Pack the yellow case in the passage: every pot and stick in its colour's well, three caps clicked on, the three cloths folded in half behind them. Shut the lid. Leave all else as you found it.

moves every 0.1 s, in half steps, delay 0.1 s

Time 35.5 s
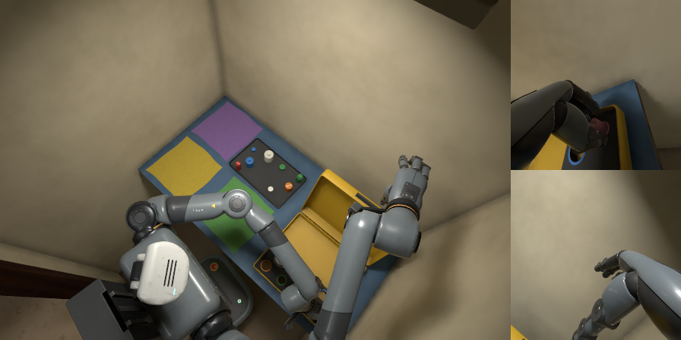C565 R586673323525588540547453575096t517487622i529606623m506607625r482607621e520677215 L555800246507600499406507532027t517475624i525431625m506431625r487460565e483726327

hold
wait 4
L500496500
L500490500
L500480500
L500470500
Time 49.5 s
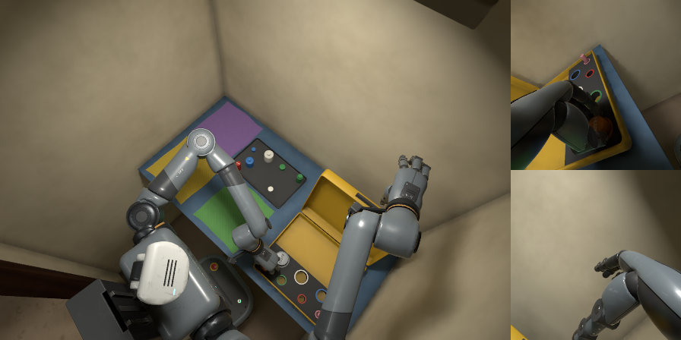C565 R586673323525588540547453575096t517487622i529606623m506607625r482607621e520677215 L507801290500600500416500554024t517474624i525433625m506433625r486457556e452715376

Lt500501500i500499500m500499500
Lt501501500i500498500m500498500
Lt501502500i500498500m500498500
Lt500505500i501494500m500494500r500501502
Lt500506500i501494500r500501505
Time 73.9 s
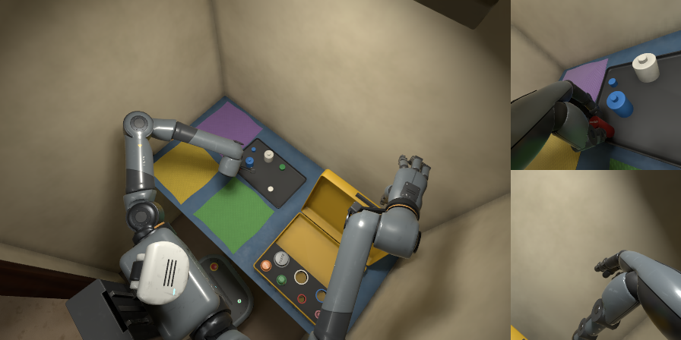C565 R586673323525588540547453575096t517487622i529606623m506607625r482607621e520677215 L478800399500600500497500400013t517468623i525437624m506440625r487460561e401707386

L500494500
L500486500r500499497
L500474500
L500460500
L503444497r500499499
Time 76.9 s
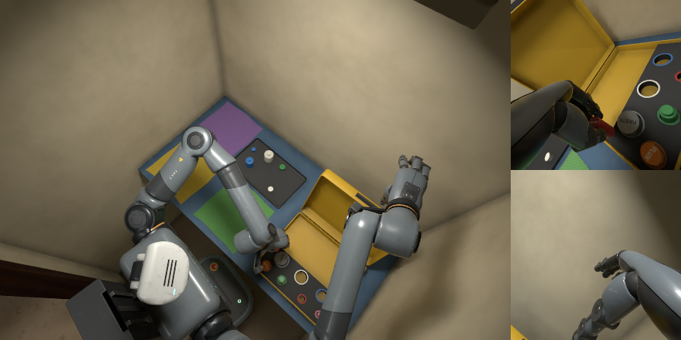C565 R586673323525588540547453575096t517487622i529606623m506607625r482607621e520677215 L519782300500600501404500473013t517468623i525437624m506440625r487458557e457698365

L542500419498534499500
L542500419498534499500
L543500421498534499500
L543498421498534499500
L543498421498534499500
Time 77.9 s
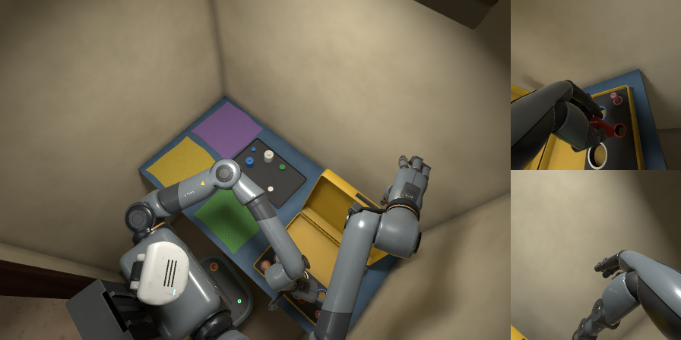C565 R587673323525588540547453575096t517487622i529606623m506607625r482607621e520677215 L539783262500600500404500527013t517468623i525437624m506440625r487458557e476709345

L505540494
L501532498
L500518500
L499508502
hold
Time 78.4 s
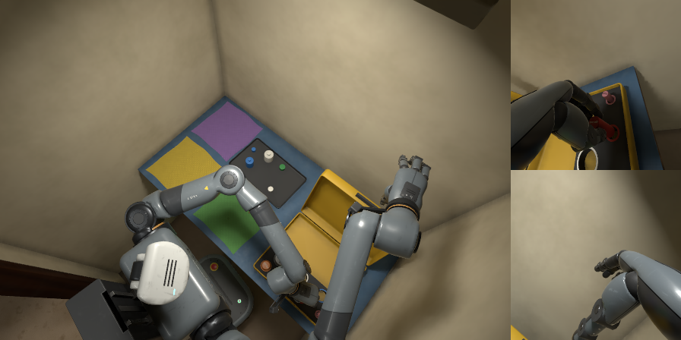C565 R586673323525588540547453575096t517487622i529606623m506607625r482607621e520677215 L541791260500600500404500529013t517468623i525437624m506440625r487458557e478714342

hold
hold
L500502500
L500504500
L500508500500500497500
L500512500498500496500
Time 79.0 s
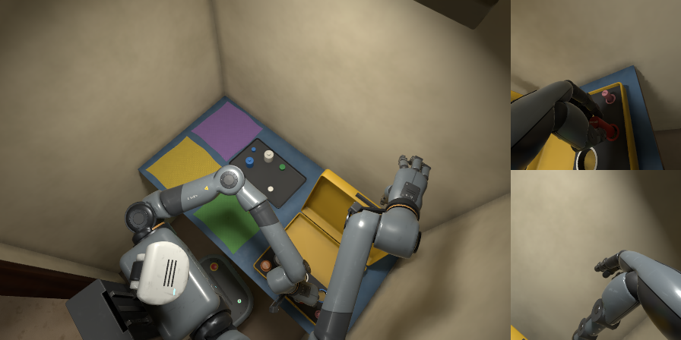C565 R586673323525588540547453575096t517487622i529606623m506607625r482607621e520677215 L541792260500600500404500529013t517468623i525437624m506440625r487458557e478714342

L498516499
L500516500
L500516500
L500516500
L500514500
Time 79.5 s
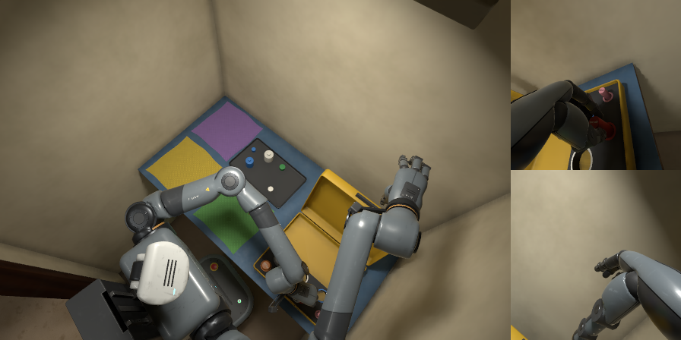C565 R586673323525588540547453575096t517487622i529606623m506607625r482607621e520677215 L541796260502600499404502529013t517468623i525437624m506440625r487458557e478715342

L500512500t503484496m500508497r500499499
L497510500
L497506500
L500504500
hold
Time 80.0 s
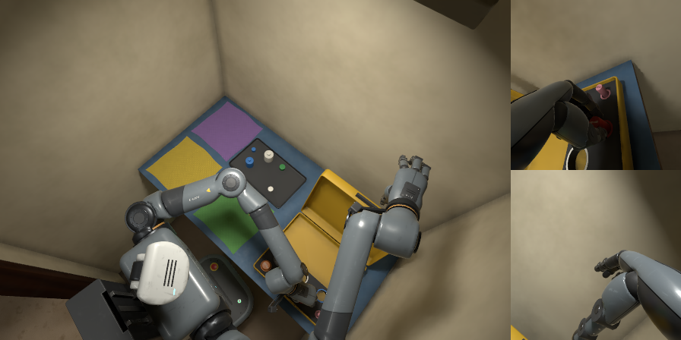C565 R586673323525588540547453575096t517487622i529606623m506607625r482607621e520677215 L541799260502600499404502529013t518468624i525437624m506440625r486457556e479717341

L500500500
hold
Lt501488496i499507498m500506497
Lt500496499i500502499m500502499
Lt500501500i500499500m500499500
Lt500501500m500499500
Lt500501500i500498500m500498500
Lt500502500i500498500m500498500
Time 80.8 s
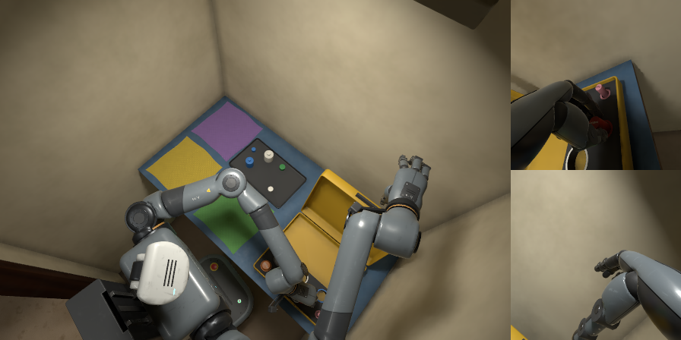C565 R586673323525588540547453575096t517487622i529606623m506607625r482607621e520677215 L541799260502600499404502529017t518470624i525435625m506438625r486457556e479717341

Lt500506500i501494500m500493500r500501502
Lt500507499i501493500m500492499r500502506
Li500496500r500503506
Lt499502500m500497500r500502506
Li500501500r500501505
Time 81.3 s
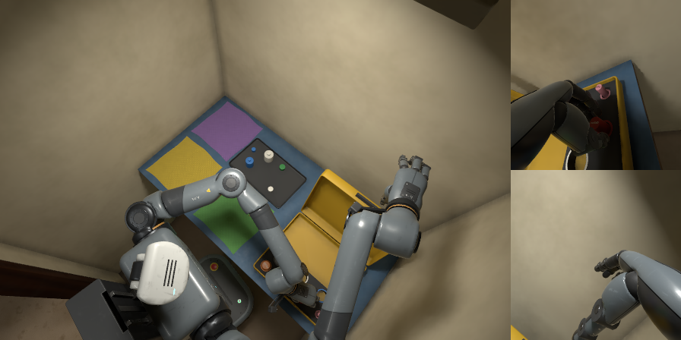C565 R586673323525588540547453575096t517487622i529606623m506607625r482607621e520677215 L541799260502600499404502529030t518477623i526428624m506430624r487459561e479717341

Lr500500504
hold
hold
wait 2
L500498500
L500492500
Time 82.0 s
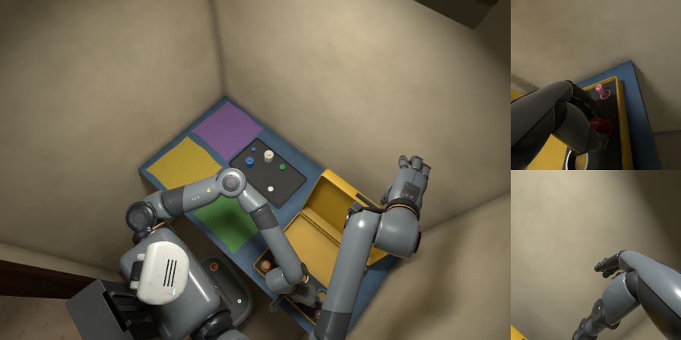C565 R586673323525588540547453575096t517487622i529606623m506607625r482607621e520677215 L541799260502600499404502529031t517477624i526429624m506429625r487460566e479717341

L500486500
L500476500
L500466500
L500462500
L499464502
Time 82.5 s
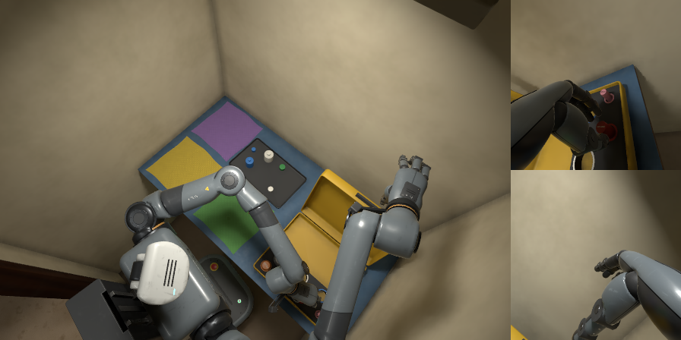C565 R586673323525588540547453575096t517487622i529606623m506607625r482607621e520677215 L541793260502600499404502529031t517477624i526429624m506429625r487460566e478715342

L500472500
L500482500
L500492500
hold
hold
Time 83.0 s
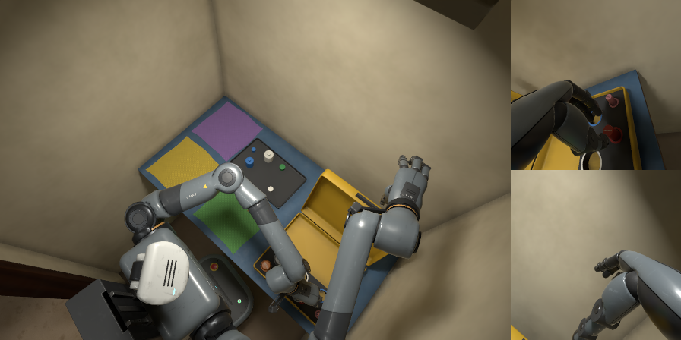C565 R586673323525588540547453575096t517487622i529606623m506607625r482607621e520677215 L541788260502600499404502529031t517477624i526429624m506429625r487460566e477712343

hold
L495500509t500505500i500495500m500495500
L491498519501498498500t500509500i501491500m500491500
L487498533500494500500
L480498544500492500500m500495500
L474498560500490500500i500498500
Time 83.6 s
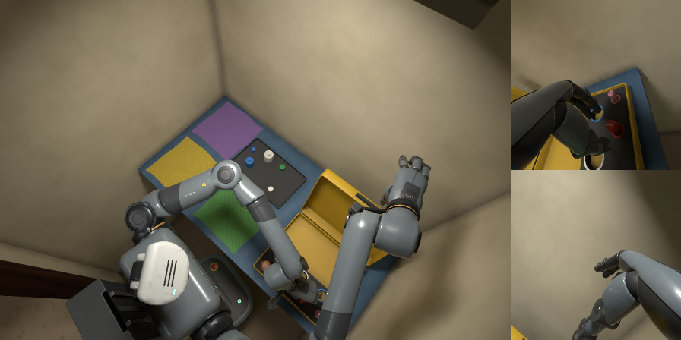C565 R586673323525588540547453575096t517487622i529606623m506607625r482607621e520677215 L539787264502600499404502527046t517484624i526422625m506422625r487460566e476710346

L468496570502488501500
L463496579502486501500
L461496583499486502500
L463498585499486502500
L463498585502486501500
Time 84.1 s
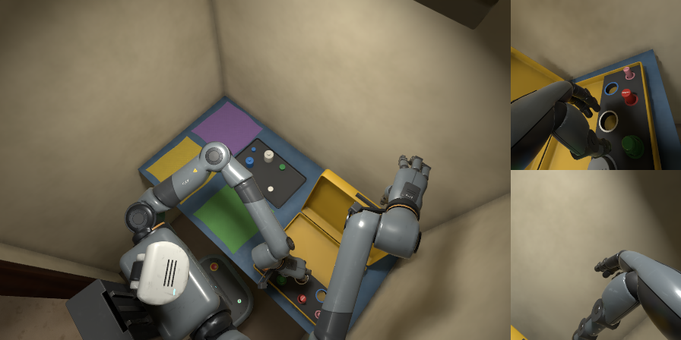C565 R586673323525588540547453575096t517487622i529606623m506607625r482607621e520677215 L529787285502600499401503515049t517486624i527420625m506420625r487460566e463705363

L462496586502484501500
L463496585502484501500
L463498585502486501500
L463498585500486503500e429484539
L466498584500486503500
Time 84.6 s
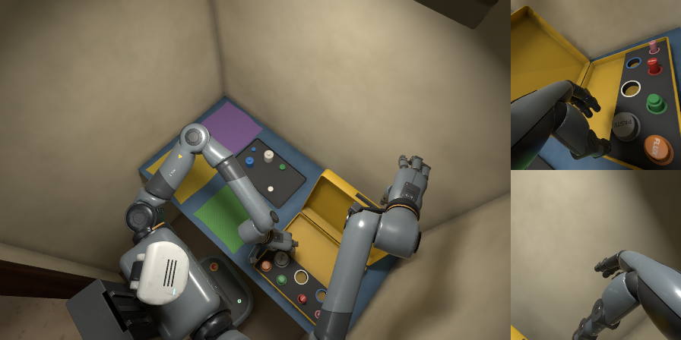C565 R586673323525588540547453575096t517487622i529606623m506607625r482607621e520677215 L519786308502600500400502501049t517486624i527420625m506420625r487460566e445702376

L467498586502486501500
L467500586502484501500
L467500586500484500500
L470500586500484500500
L472500587500484503500
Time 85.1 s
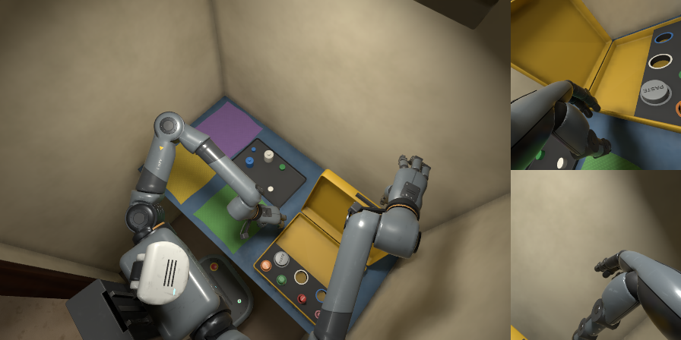C565 R586673323525588540547453575096t517487622i529606623m506607625r482607621e520677215 L510786331502600500401502487049t517486624i527420625m506420625r487460566e423702384

L472502587500482503500
L473502588502480501500
L474502587500482500500e436498500
L475502590500482500500e442502497
L477504589502480501500
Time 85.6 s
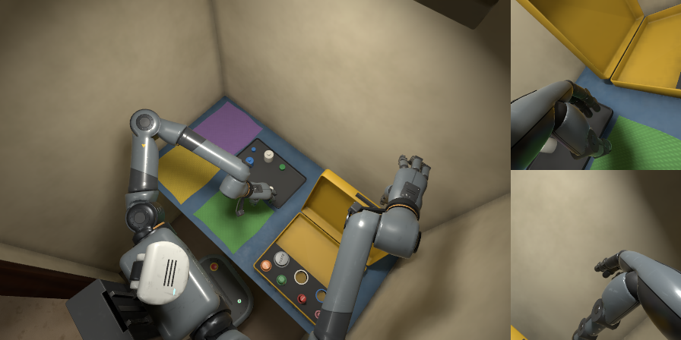C565 R586673323525588540547453575096t517487622i529606623m506607625r482607621e520677215 L504786352501600500404501472049t517486624i527420625m506420625r487460566e408702385

L477504589500480503500
L479504591499482502500
L479506591500482500500
L477506589500480500500
L477504589502480501500
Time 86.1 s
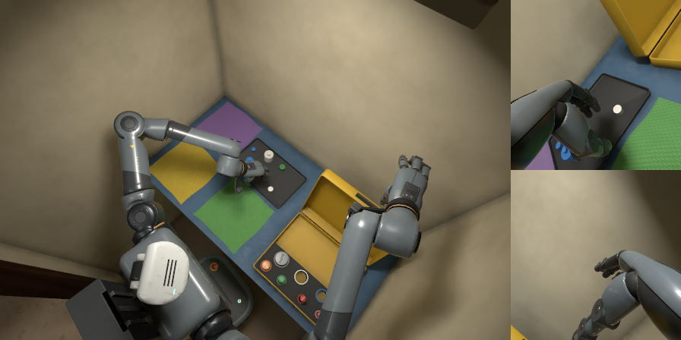C565 R586673323525588540547453575096t517487622i529606623m506607625r482607621e520677215 L497787377501600500410500456049t517486624i527420625m506420625r487460566e395705385

L479504585502482501500
L480504581500482500500
L485504569500486500500
L488502553500490500500e497496497
L491502537502492501500
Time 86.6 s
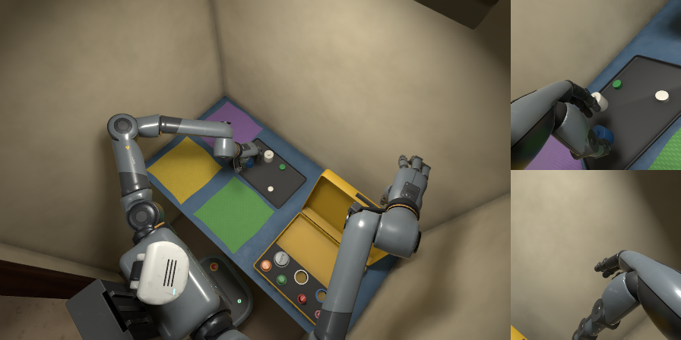C565 R586673323525588540547453575096t517487622i529606623m506607625r482607621e520677215 L492788399500600499419500442049t517486624i527420625m506420625r487460566e389707384

L494500524503494500500
L497500513500496500500
hold
L500500500500500500500
hold
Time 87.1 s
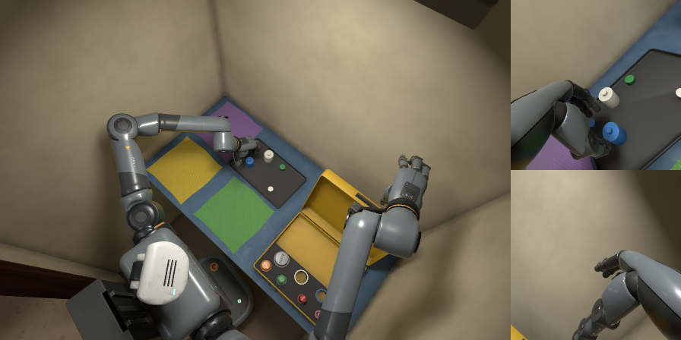C565 R586673323525588540547453575096t517487622i529606623m506607625r482607621e520677215 L490789405500600499421500438049t517486624i527420625m506420625r487460566e389706383

hold
L501504498
L501510498
L500520500
L500528497
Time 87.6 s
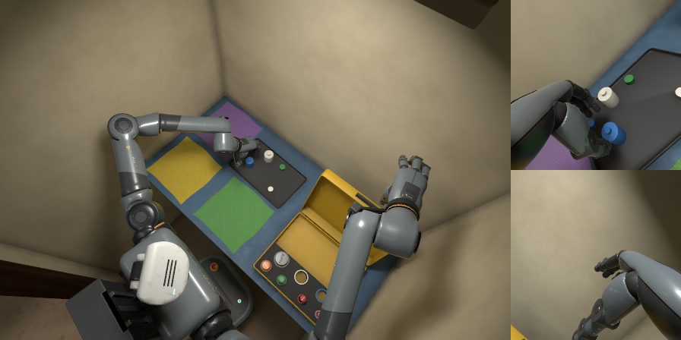C565 R586673323525588540547453575096t517487622i529606623m506607625r482607621e520677215 L491790405500600500421500438049t517486624i527420625m506420625r487460566e390707384

L500532497
L500534500
L500532500
L500530500
L500524500
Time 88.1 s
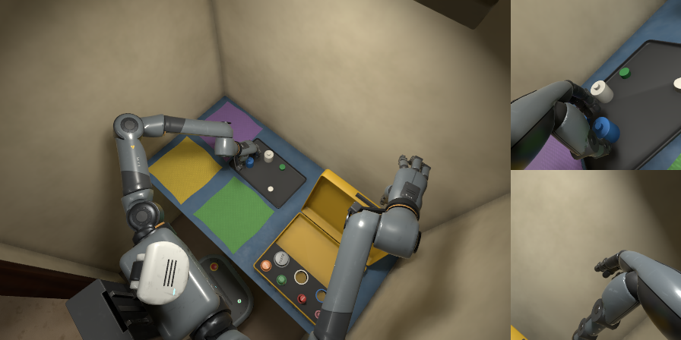C565 R586673323525588540547453575096t517487622i529606623m506607625r482607621e520677215 L491798404500600500421500438049t517486624i527420625m506420625r487460566e393708385

L500514500
L498506499
L498502499
hold
hold
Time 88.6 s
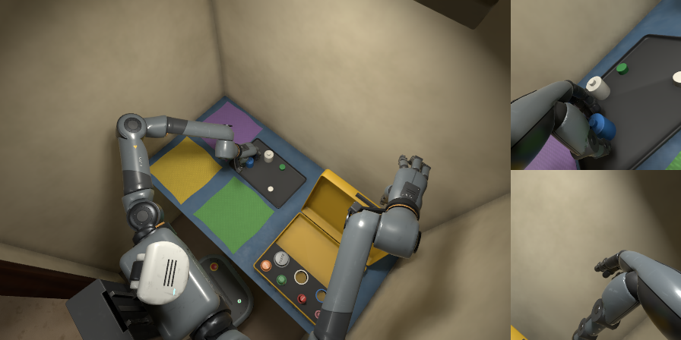C565 R586673323525588540547453575096t517487622i529606623m506607625r482607621e520677215 L491802404500600500421500438049t517486624i527420625m506420625r487460566e394709386

Lt500494500i500505500m500505500
hold
Li500505500m500505500
Lt500495500i500505500m500505500
Li500505500m500505500
Lt500495500i500505500m500505500
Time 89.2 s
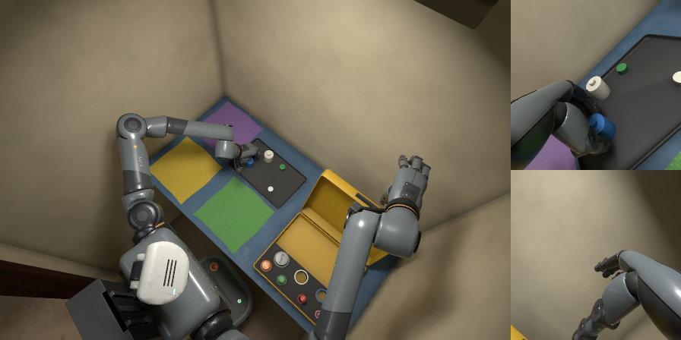C565 R586673323525588540547453575096t517487622i529606623m506607625r482607621e520677215 L491802404500600500421500438035t517479624i526427625m506427625r487460566e394709386

Lt500495500i500505500m500505500
Lt500498500i500501500m500501500
Lt501493498i500502499m500503498r500500499
Lt501486497i500505499m500505498r500500497
Lt501483495i499507498m500507497
Lt501484496r500500497
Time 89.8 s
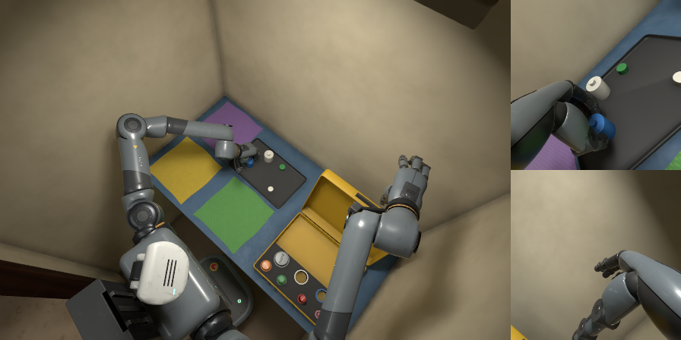C565 R586673323525588540547453575096t517487622i529606623m506607625r482607621e520677215 L491802404500600500421500438030t517476624i526429625m506430624r487460564e394709386

Li499509498m500509497r500500497
Lm500509498r500500497
Lr500500497
hold
Lr500499497
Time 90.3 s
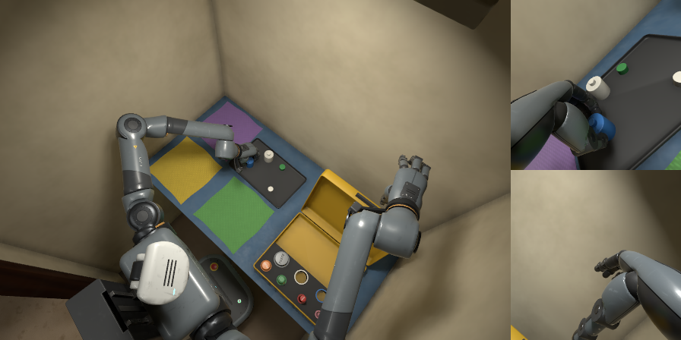C565 R586673323525588540547453575096t517487622i529606623m506607625r482607621e520677215 L491802404500600500421500438029t517476623i526430624m506430625r487460560e394709386

L500494500
L500486500
L500472500r500499499
L500458500
L501442496
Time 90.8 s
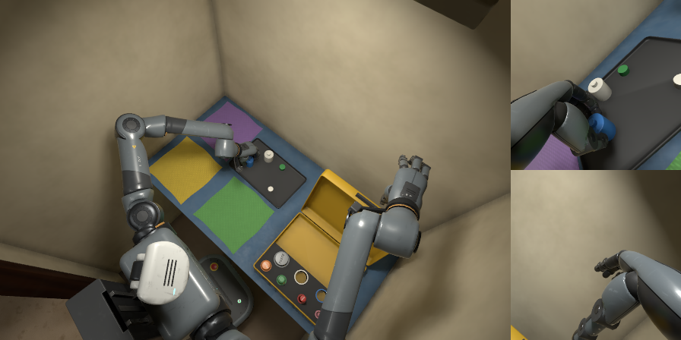C565 R586673323525588540547453575096t517487622i529606623m506607625r482607621e520677215 L491799404500600500421500438029t517476623i526430624m506430625r487459557e393709385

L502430489
L509438468500504500500
L517462441500512500500
L523482422500518500500
L526494413500518500500e524486503
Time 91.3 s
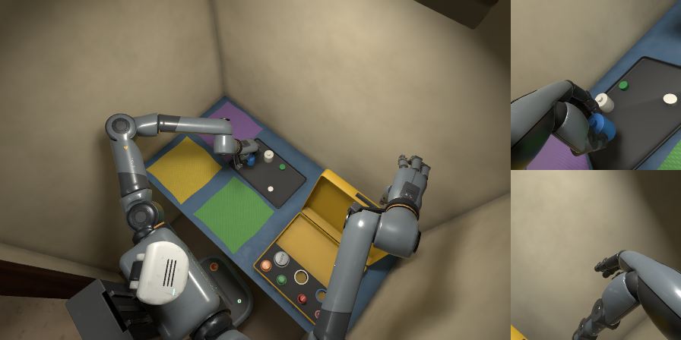C565 R586673323525588540547453575096t517487622i529606623m506607625r482607621e520677215 L493784395500600500418500443029t517476623i526430624m506430625r487458557e390705383

L525498410500516500500
L525498408499518502500
L524500412499518502500
L525500410498518499500
L524500412500516500500
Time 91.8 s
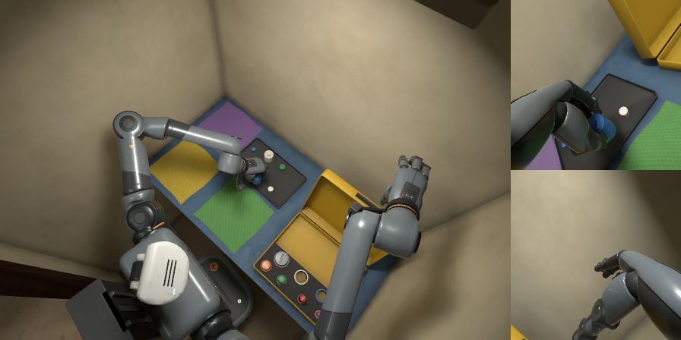C565 R586673323525588540547453575096t517487622i529606623m506607625r482607621e520677215 L499783374500600500410500456029t517476623i526430624m506430625r487458557e397703384

L525500410500516500500
L525500410500518500500e561488500
L528498410498518499500e565486496
L530498412498518499500
L531500413500518500500
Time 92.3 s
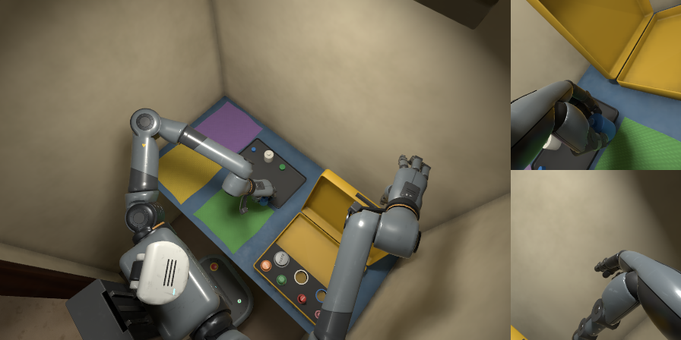C565 R586673323525588540547453575096t517487622i529606623m506607625r482607621e520677215 L507784347500600500404500472029t517476623i526430624m506430625r487458557e416700385

L533500414500516500500
L534500416500518500500
L539498417498518499500
L541498417498518499500e576496471
L543500418498518499500
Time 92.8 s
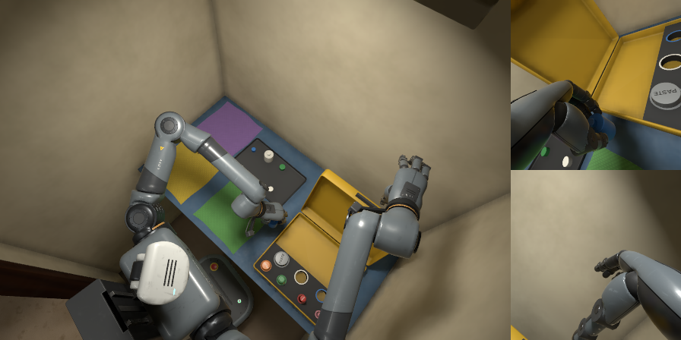C565 R586673323525588540547453575096t517487622i529606623m506607625r482607621e520677215 L516784327500600500401500486029t517476623i526430624m506430625r487458557e433700381

L544500419500518500500
L546500421500518500500
L547498422498518499500
L549500423498518499500
L553500424498518499500
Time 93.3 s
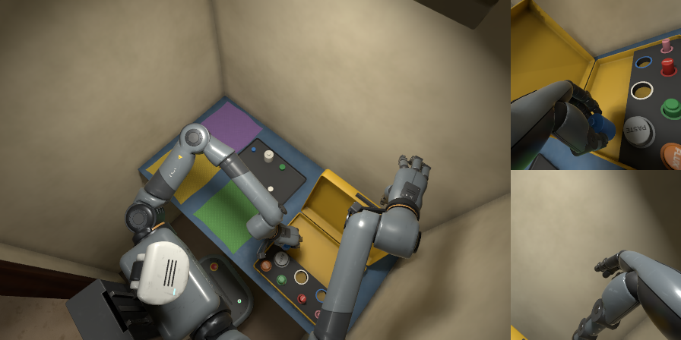C565 R586673323525588540547453575096t517487622i529606623m506607625r482607621e520677215 L528784305499600500400499503029t517476623i526430624m506430625r487458557e453702371

L555500426500520497500
L553498427500520497500
L553498427498518499500
L556498427498518499500
L556498427498518499500
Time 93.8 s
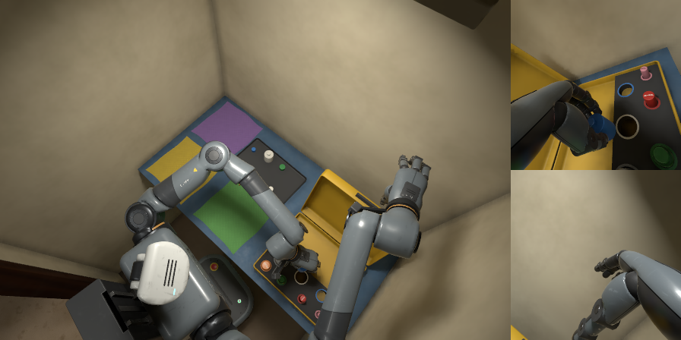C565 R586673323525588540547453575096t517487622i529606623m506607625r482607621e520677215 L544784283499600500402499522029t517476623i526430624m506430625r487458557e470709355

L555500428500518497500
L552504431500518497500
L550510434498518499500
L537522452498512499500
L520536475
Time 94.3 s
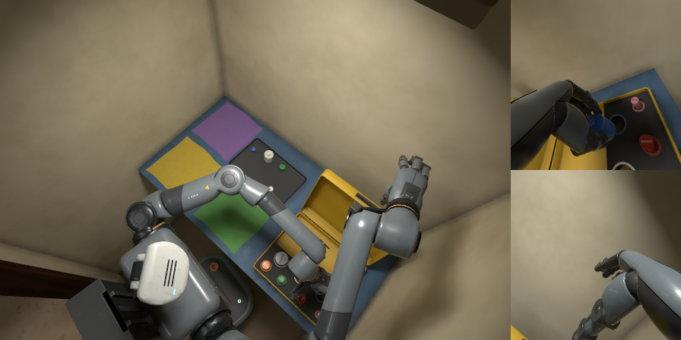C565 R586673323525588540547453575096t517487622i529606623m506607625r482607621e520677215 L557785266499600500407499537029t517476623i526430624m506430625r487458557e479717341

L507540492500502497500
L501532498
L502520501
hold
hold
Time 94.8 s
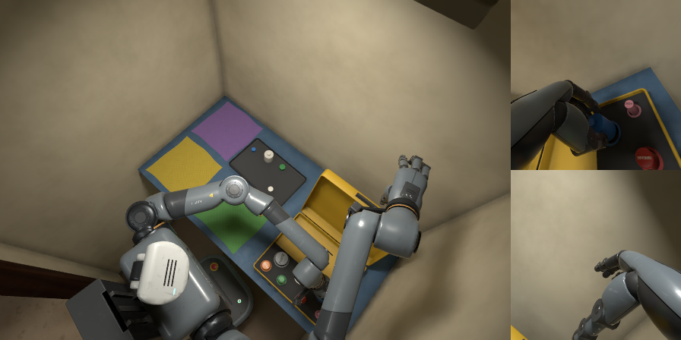C565 R586673323525588540547453575096t517487622i529606623m506607625r482607621e520677215 L560793262500600500408500539029t517476623i526430624m506430625r487458557e481723337

Lt503485497m500509497r500499499
hold
L499500502
L499502502
L500506500501500498500
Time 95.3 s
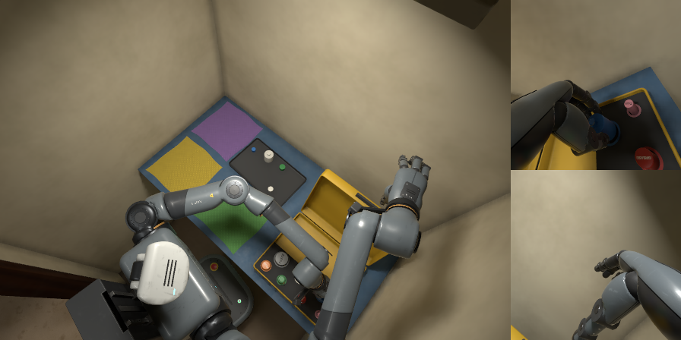C565 R586673323525588540547453575096t517487622i529606623m506607625r482607621e520677215 L560793262500600500408500539029t518476624i526430624m506431625r486457556e481723337

L502510501t501484496
L502512501
L500514500
L500516500
L499516502
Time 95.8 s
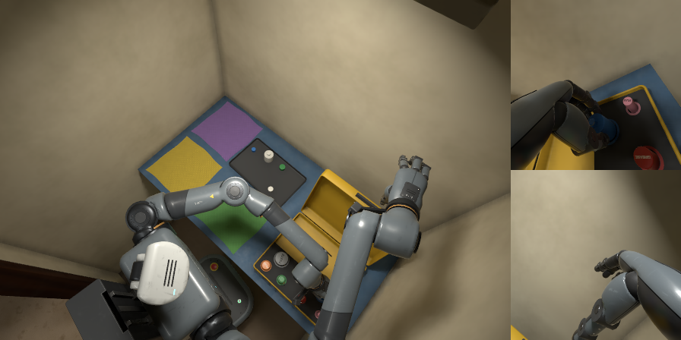C565 R586673323525588540547453575096t517487622i529606623m506607625r482607621e520677215 L560796262501600500408501539029t518476624i526430624m506431625r486457556e481724336

L499516502
L500512500
L500510500
L500506500
L498504499t500484496m500508497
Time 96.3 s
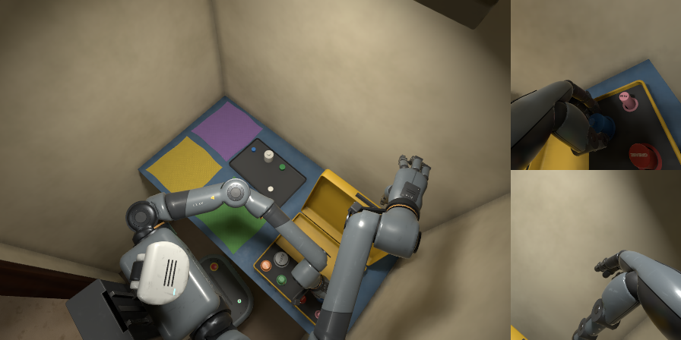C565 R586673323525588540547453575096t517487622i529606623m506607625r482607621e520677215 L560800263501600500408501539029t518476624i526430624m506431625r486457556e481726336

hold
hold
hold
Lt500492499i500504500m500504499
Lt501500500i500501500m500501500
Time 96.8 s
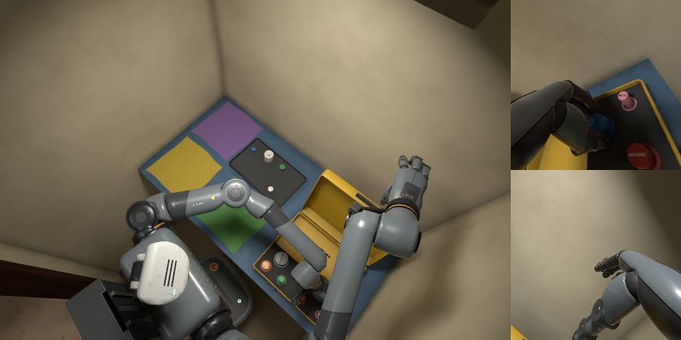C565 R586673323525588540547453575096t517487622i529606623m506607625r482607621e520677215 L560800262501600500408501539029t517476624i526430624m506431624r486457556e481727336

Lt500501500i500499500m500499500
Lt500501500i500498500m500498500
Lt500501500i500497500m500498500
Lt500502500i500497500m500497500
Lt500506500i501494500m500494500r500501504
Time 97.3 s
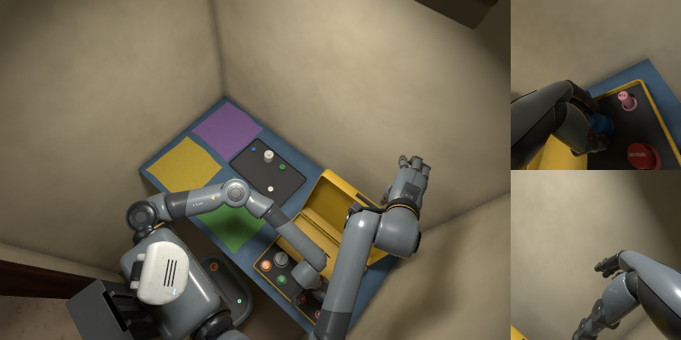C565 R586673323525588540547453575096t517487622i529606623m506607625r482607621e520677215 L560800262501600500408501539034t517479624i526428625m506428625r486457556e481727336

Li500496500r500503506
Lr500502507
Lt500501500r500501506
L500500500r500500504
Lr500500503
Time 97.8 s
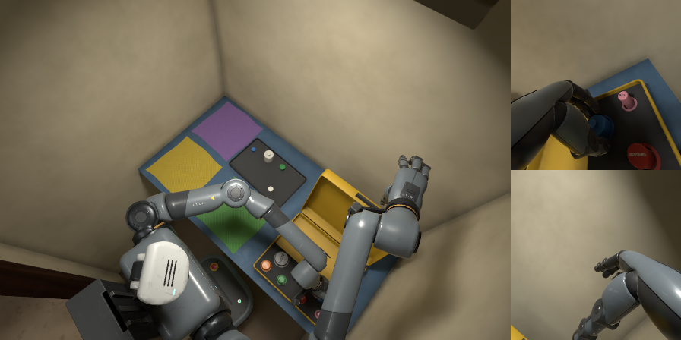C565 R586673323525588540547453575096t517487622i529606623m506607625r482607621e520677215 L560800262501600500408501539045t517484624i526423625m506422625r487460564e481726336

L500500500
hold
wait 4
L500496500
L500490500
L500480500
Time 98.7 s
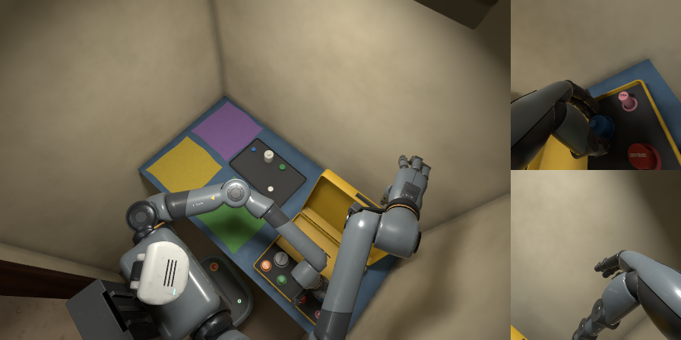C565 R586673323525588540547453575096t517487622i529606623m506607625r482607621e520677215 L560800262501600500408501539045t517484624i526423625m506422625r487460567e481726336

L500470500
L500464500
L499462502
L499468502
L500476500
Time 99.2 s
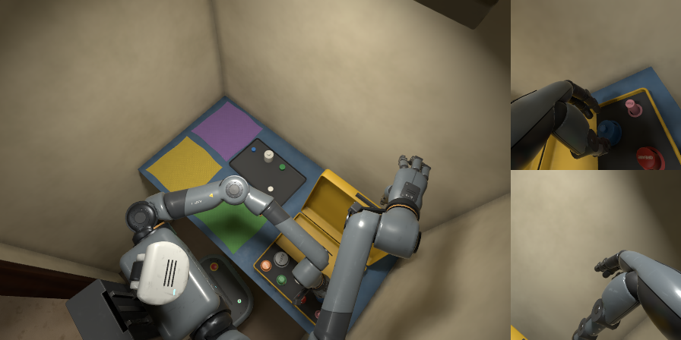C565 R586673323525588540547453575096t517487622i529606623m506607625r482607621e520677215 L560792262501600500408501539045t517484624i526423625m506422625r487460567e481723337

L500486500
hold
hold
hold
L495500509500498500500t500505500i500495500m500495500
L488500516500496500500i501494500
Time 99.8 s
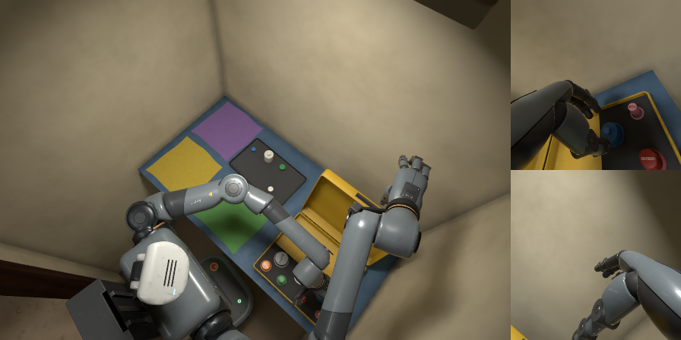C565 R586673323525588540547453575096t517487622i529606623m506607625r482607621e520677215 L560789262501600500408501539045t517484624i526423625m506422625r487460567e480721337

L481498528500494500500
L471496539500492500500
L462494555500490500500
L455496564502488501500
L451496571502486501500
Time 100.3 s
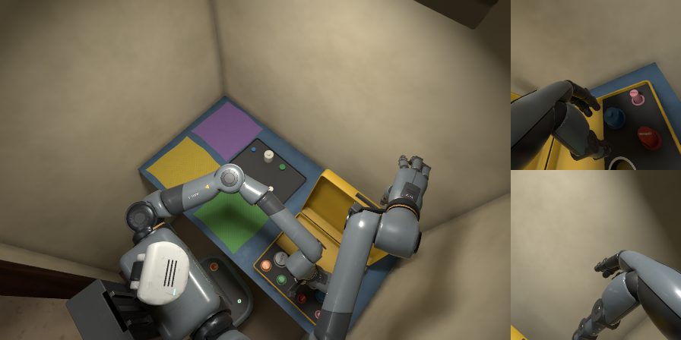C565 R587673323525588540547453575096t517487622i529606623m506607625r482607621e520677215 L554789271502600500406501533055t517489624i527417625m506418625r487460567e477716346

L447496576502486501500
L447496576500486503500
L447496576499486502500e448470556
L447494576499486502500
L445494577502486501500
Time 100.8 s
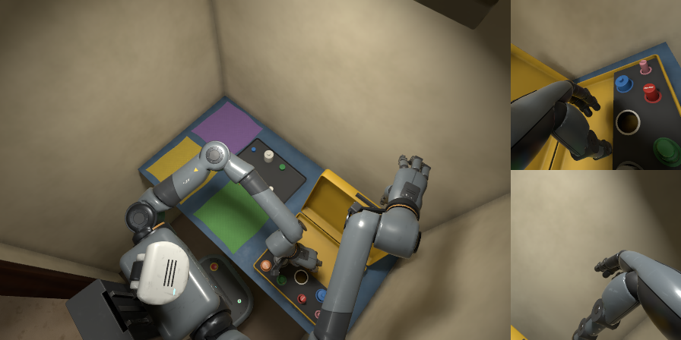C565 R586673323525588540547453575096t517487622i529606623m506607625r482607621e520677215 L540788291501600500402501521055t517489624i527417625m506417625r487460567e465708362

L445496577502484501500
L448496577502484501500
L451496580500486503500
L456498581500486503500
L457498582500484503500
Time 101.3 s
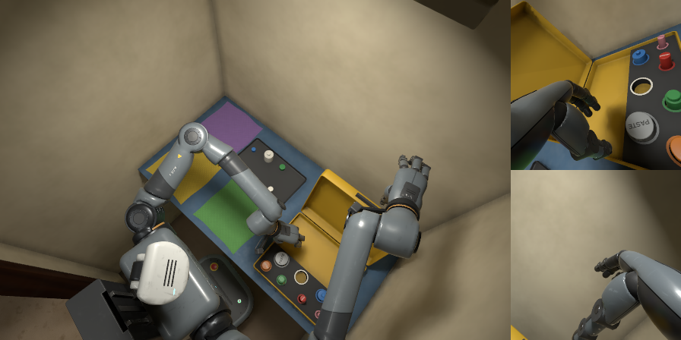C565 R586673323525588540547453575096t517487622i529606623m506607625r482607621e520677215 L525786314501600500400501506055t517489624i527417625m506417625r487460567e443703378

L461498583502484501500
L466498584502484501500
L470500586500484500500e430494519
L474500587499482502500
L477500589502480501500
